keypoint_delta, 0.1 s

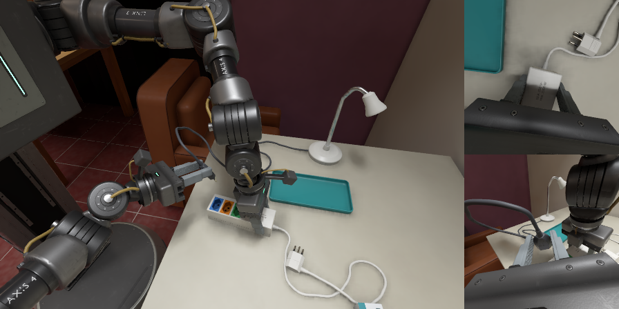R -77 417 408, 82 13 56, 57 -22 -79, 33. L 68 537 347, 25 97 -8, -30 0 -95, 56. Camera 569, -1 67 74, 100 2 0

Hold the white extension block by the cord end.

R501495508534508449492525499 L500500500503500510497500491
